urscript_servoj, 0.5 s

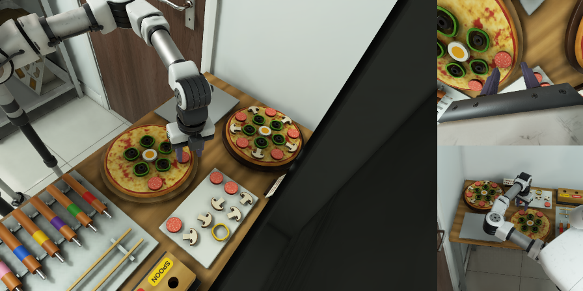R joints -30 100 92 101 80 87 4, 716 -180 66, -1 0 -100, 96 27 -1, 45. Torso joints 564. Base. Camera 669 -612 674, 17 59 -79, 98 -14 11
servoj([-0.5228, 1.7472, 1.6038, 1.7590, 1.3910, 1.5110, 0.0755])
rq_move(150)
set_torso([0.564])
set_base([0.000, 0.000, 0.0000])

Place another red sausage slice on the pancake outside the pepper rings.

servoj([-0.2454, 1.7153, 1.6437, 1.3103, 1.4022, 1.5452, 0.2458])
